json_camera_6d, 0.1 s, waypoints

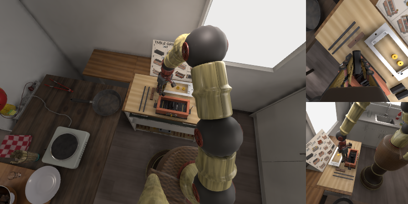R 59 -83 1013, -11 48 87, 77 -52 38, 26. Base. Camera 1044, 0 -41 -91
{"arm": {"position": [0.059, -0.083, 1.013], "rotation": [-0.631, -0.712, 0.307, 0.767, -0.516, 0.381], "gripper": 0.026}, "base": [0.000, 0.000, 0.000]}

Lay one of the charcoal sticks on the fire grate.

{"arm": {"position": [0.075, -0.058, 0.994], "rotation": [-0.265, -0.882, 0.389, 0.950, -0.170, 0.261], "gripper": 0.000}, "base": [0.000, 0.001, 0.000]}
